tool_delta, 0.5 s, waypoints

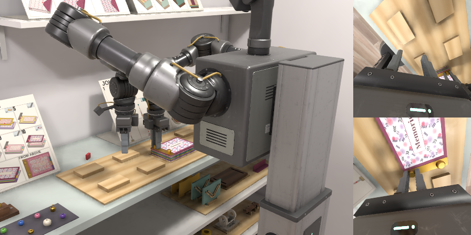R -73 593 1420, 0 100 0, 65 0 -76, 17. L -166 515 1214, 0 100 0, -4 0 100, 50. Base. Camera 1466, 0 32 95, 100 -1 0

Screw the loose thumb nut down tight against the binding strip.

R499500500500500626511 L500500500 B500500500
